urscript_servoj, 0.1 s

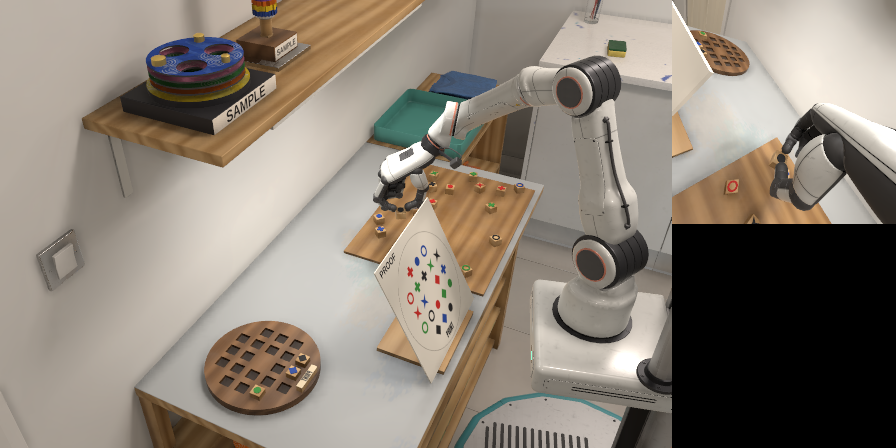R joints 44 17 111 38 49 -107, 540 -287 916, 1 -1 -100, 97 25 1, 9, tips 24 42 155, 25 83 157, 9 62 98, -14 58 86, -31 57 78. Torso joints 485. Base. Camera 368 1173 1971, 18 -78 -60, -98 -22 -2
servoj([0.7649, 0.3048, 1.9366, 0.6619, 0.8472, -1.8751])
rq_move(238)
set_thumb([0.024, 0.042, 0.155])
set_index([0.025, 0.083, 0.157])
set_middle([0.009, 0.062, 0.098])
set_ring([-0.014, 0.058, 0.086])
set_little([-0.031, 0.057, 0.078])
set_torso([0.485])
set_base([0.000, 0.000, 0.0000])

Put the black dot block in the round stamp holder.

servoj([0.7387, 0.2025, 1.9024, 0.5188, 0.9227, -1.6751])
rq_move(255)
set_thumb([0.024, 0.046, 0.154])
set_index([0.026, 0.080, 0.156])
set_ring([-0.015, 0.058, 0.086])
set_little([-0.030, 0.057, 0.079])
